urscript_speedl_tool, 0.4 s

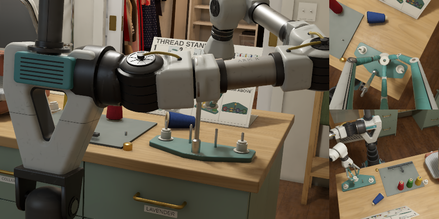R 156 358 1551, -4 95 32, 92 16 -36, 26, tips 0 -19 199, 18 10 200, -15 9 199. Base. Camera 1414, 1 25 97, 100 -6 0

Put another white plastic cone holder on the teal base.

speedl(in_tool([-0.039, 0.042, 0.085, -0.02, -0.01, 0.01]), a=5)
rq_move(239)
set_thumb([0.000, 0.000, 0.000])
set_index([0.000, 0.000, 0.000])
set_middle([0.000, 0.000, 0.000])
set_base([0.000, 0.000, 0.000])
